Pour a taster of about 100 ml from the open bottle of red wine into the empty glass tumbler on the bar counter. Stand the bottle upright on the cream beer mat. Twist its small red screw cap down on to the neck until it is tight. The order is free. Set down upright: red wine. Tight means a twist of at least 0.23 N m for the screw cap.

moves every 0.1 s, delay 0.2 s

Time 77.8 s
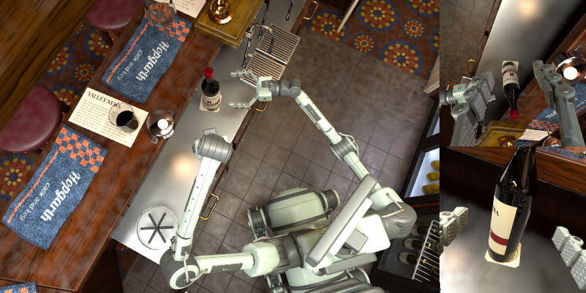C576 R509781376402519506506500600116e626811324 L492722305492596527402497481060e474712222

hold
hold
hold
hold
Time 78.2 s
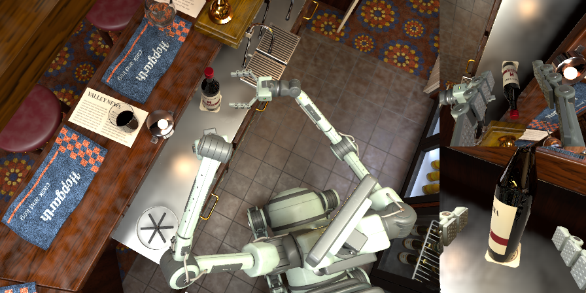C576 R509781376402519506506500600116e626811324 L492722305492596527402497481060e474712222

hold
hold
hold
hold
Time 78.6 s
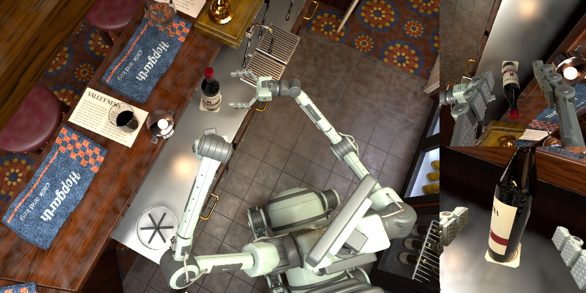C576 R509781376402519506506500600116e626811324 L492722305492596527402497481060e474712222

done
